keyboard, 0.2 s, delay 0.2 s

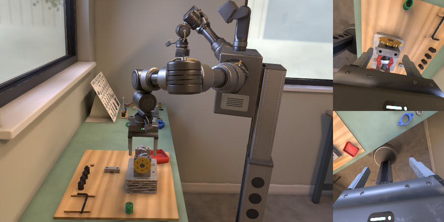R 91 260 1609, 0 100 0, 22 0 98, 110. L -63 494 1019, 0 100 0, -100 0 -5, 82. Base. Camera 1533, 2 30 95, 100 -6 0

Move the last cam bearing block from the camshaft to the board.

L> f8
